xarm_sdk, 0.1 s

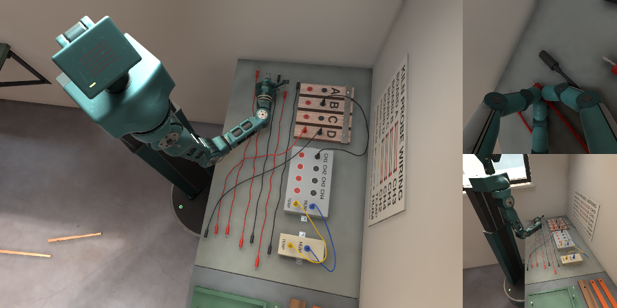R -1 504 19, -46 62 -64, 38 -51 -77, 4, tips 0 -7 151, 10 6 150, -10 6 150. Base. Camera 550 -42 1247, -33 15 -93, 70 70 -14
arm.set_servo_cartesian([-0.9, 503.5, 18.9, -129.6, 0.1, 36.6])
arm.set_gripper_position(22)
arm.move_thumb(0.0, -7.0, 151.3)
arm.move_index(10.4, 6.0, 150.4)
arm.move_middle(-10.0, 5.8, 150.3)
base.move(0.0, 0.0, 0.0)

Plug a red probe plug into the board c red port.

arm.set_servo_cartesian([-0.9, 503.6, 24.7, -129.8, 0.2, 36.6])
arm.set_gripper_position(143)
arm.move_thumb(0.0, -6.3, 150.9)
arm.move_index(-23.6, -14.0, 118.4)
arm.move_middle(24.4, -13.9, 118.3)
